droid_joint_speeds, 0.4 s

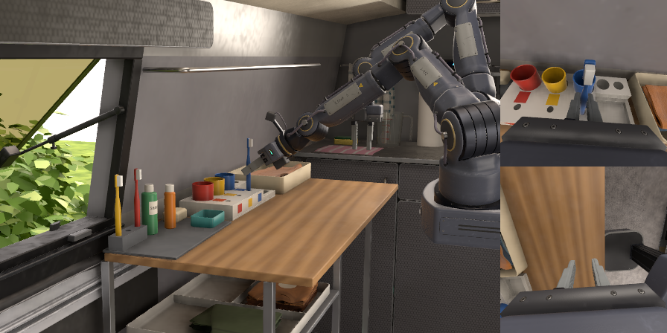R joints 28 16 26 113 -33 56 -74, 392 -285 982, 0 0 -100, -100 0 0, 30. L joints -60 81 -54 82 27 -1 22, 662 -54 928, 82 0 -57, 0 -100 0, 11. Torso joints 539. Base. Camera 6 1689 1239, 35 -92 -16, -94 -35 0

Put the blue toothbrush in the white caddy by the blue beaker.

[0.00, 0.00, 0.00, 0.00, 0.00, 0.00, 0.00, 0.72, 0.03, 0.07, 0.02, -0.01, 0.02, -0.06, 0.02, 0.92, 0.000, 0.000, 0.000, 0.000]
